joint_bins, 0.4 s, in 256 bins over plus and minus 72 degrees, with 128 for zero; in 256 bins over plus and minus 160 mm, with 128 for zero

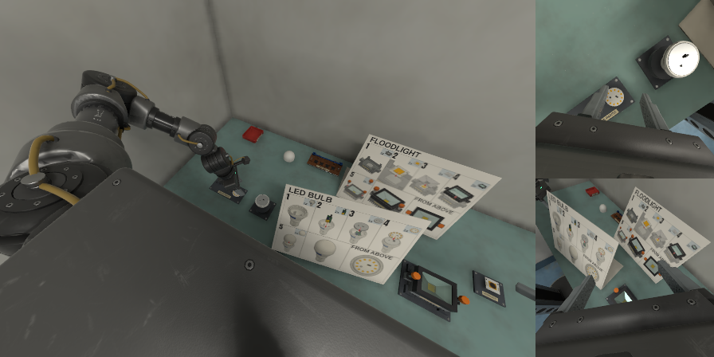R joints -26 71 50 129 -71 16 -123, 394 -418 372, 50 57 -65, 85 -48 23, 110. L joints 75 59 -119 119 -38 -26 -93, 391 320 85, 18 -20 -96, -75 -66 0, 56. Torso joints 869. Base. Head 29 57. Camera 110 33 752, 47 26 -84, 48 -88 0

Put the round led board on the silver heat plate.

128 128 129 128 128 128 128 255 122 129 127 117 136 137 106 130 128 128 128 128 128 128
